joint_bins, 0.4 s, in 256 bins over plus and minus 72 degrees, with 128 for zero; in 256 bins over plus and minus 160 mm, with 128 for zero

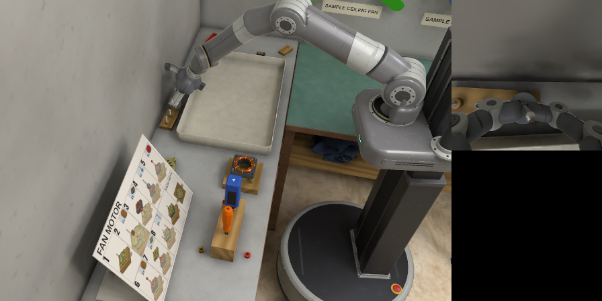R joints 15 62 -12 78 34 16 44, 786 -294 63, 46 -18 -87, -21 -97 8, 3, tips 0 -16 157, 30 118 163, 0 10 159, -30 115 166. Torso joints 854. Camera 572 1062 1255, 0 -67 -74, -100 -4 3

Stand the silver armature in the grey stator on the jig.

127 125 126 129 127 131 128 0 128 129 128 128 120 133 128 128 128 128 121 132 128
